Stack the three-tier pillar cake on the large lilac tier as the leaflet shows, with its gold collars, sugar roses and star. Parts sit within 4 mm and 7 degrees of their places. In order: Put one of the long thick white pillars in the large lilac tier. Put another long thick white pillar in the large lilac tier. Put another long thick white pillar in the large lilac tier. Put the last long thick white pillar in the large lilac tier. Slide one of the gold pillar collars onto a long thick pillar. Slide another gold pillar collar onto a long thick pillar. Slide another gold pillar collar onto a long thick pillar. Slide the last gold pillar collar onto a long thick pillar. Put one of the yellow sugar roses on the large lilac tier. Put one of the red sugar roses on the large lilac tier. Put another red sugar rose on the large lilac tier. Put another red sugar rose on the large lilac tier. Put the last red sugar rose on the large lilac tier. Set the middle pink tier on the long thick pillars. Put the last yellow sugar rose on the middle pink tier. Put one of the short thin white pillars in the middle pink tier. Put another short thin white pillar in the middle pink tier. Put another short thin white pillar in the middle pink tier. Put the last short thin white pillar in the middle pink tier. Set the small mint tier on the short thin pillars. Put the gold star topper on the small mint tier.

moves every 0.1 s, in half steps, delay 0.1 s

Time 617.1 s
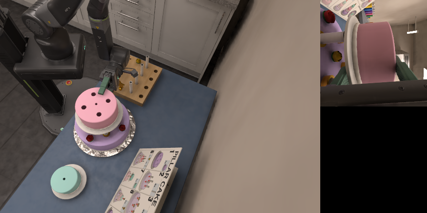C561 R461668342479500402500400500075e468578400

R496506501
hold
hold
hold
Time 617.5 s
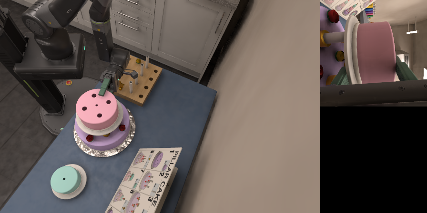C561 R461670342479499402500400501075e470580399

R499496502502500500514
hold
hold
hold
hold
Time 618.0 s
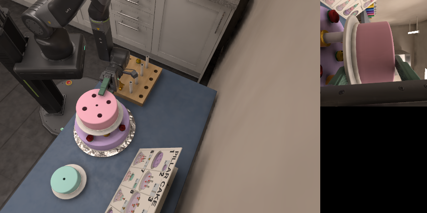C561 R461670342479501402500400499089e469579399

hold
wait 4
R498500500
hold
hold
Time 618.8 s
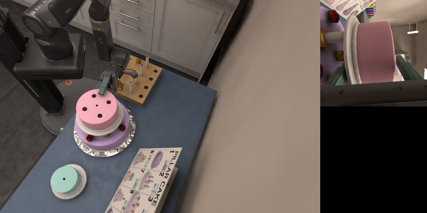C561 R461670342479500402500400500089e469580399

hold
R499498515502500500500
R503500532506500499500
R510498553512500497500
R514496567516500496500
